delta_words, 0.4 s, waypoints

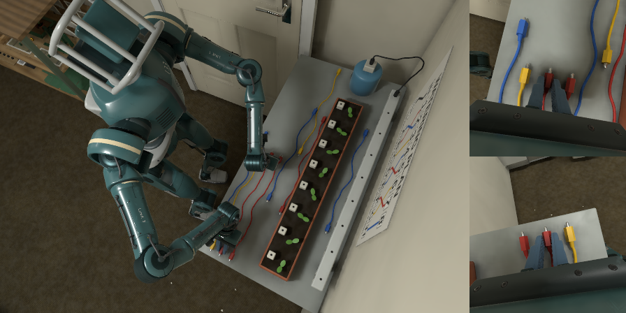R -208 1210 142, -23 86 -45, -89 0 46, 14. L -18 1210 499, 23 86 44, 89 0 -46, 14. Base. Camera 2026, -12 92 38, 99 13 0

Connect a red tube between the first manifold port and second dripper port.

R right 47 up 84 away 45 tipaway 18 cw 7 tipright 15 close 14 L right 1 up 75 near 57 tipnear 22 ccw 2 tipleft 8 close 14 B500500500
